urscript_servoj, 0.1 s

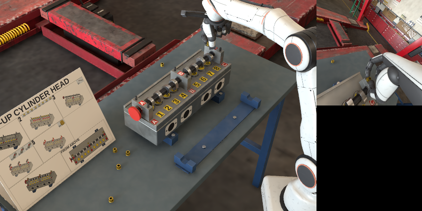R joints 57 21 85 -46 57 40, 372 -615 186, 0 0 -100, -12 -99 0, 0, tips 12 54 155, 37 75 156, 9 63 99, -14 58 88, -31 58 80. Torso joints 416. Base. Camera 478 805 1178, 5 -73 -68, -100 -7 0
servoj([1.0007, 0.3701, 1.4754, -0.8019, 0.9904, 0.6943])
rq_move(255)
set_thumb([0.012, 0.054, 0.155])
set_index([0.037, 0.075, 0.156])
set_middle([0.009, 0.063, 0.099])
set_ring([-0.014, 0.058, 0.088])
set_little([-0.031, 0.058, 0.080])
set_torso([0.416])
set_base([0.000, 0.000, 0.0000])

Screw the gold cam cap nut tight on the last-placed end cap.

set_thumb([0.018, 0.059, 0.153])
set_index([0.033, 0.070, 0.154])
set_middle([0.009, 0.063, 0.098])
set_little([-0.030, 0.058, 0.079])
